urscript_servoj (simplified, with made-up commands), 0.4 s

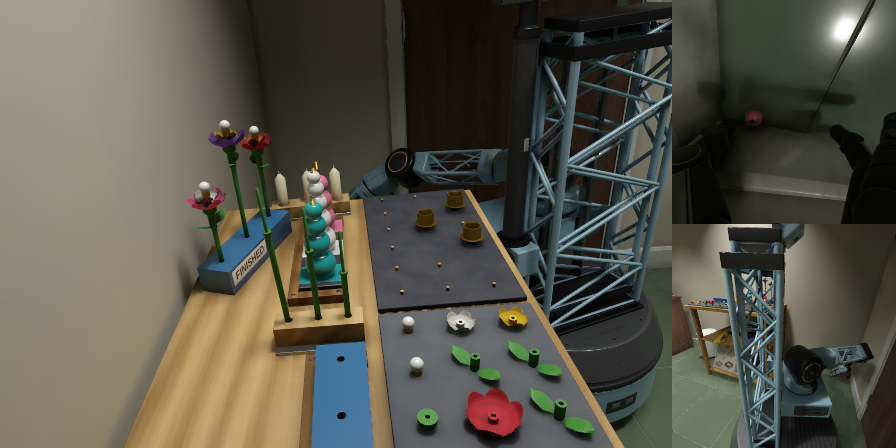R joints -27 95 44 52 123 -39 74, 643 652 53, 1 22 -98, -99 11 2, 129, tips 0 -77 175, 30 125 157, 0 75 179, -30 125 157. Torso joints 34. Base. Camera -1029 951 1252, 86 -24 -46, -32 -94 -10
servoj([-0.4675, 1.6654, 0.7679, 0.9148, 2.1516, -0.6823, 1.2920])
rq_move(39)
set_thumb([0.000, -0.077, 0.175])
set_index([0.030, 0.125, 0.157])
set_middle([0.000, 0.075, 0.179])
set_ring([-0.030, 0.125, 0.157])
set_torso([0.034])
set_base([0.000, 0.000, 0.0000])

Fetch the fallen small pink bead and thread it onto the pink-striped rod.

servoj([-0.4701, 1.7195, 0.8173, 0.8522, 2.1044, -0.7055, 1.2741])
rq_move(38)
set_thumb([0.000, -0.078, 0.175])
set_middle([0.000, 0.075, 0.178])
set_ring([-0.030, 0.124, 0.157])
set_base([0.000, 0.000, -0.0005])
